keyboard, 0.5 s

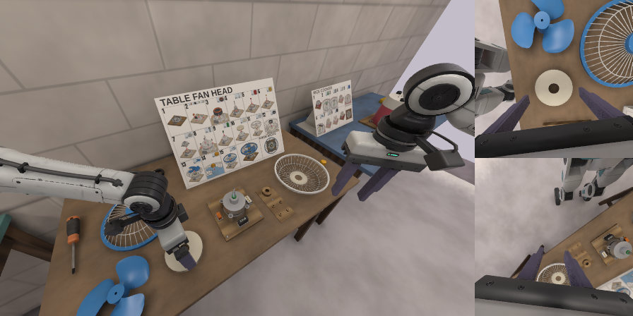R 288 343 238, 0 100 0, -97 0 24, 53. L -164 503 172, 0 100 0, -58 0 81, 128. Base. Camera 572, 0 68 73, 100 0 0

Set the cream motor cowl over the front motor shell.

L> a5 f16 s4
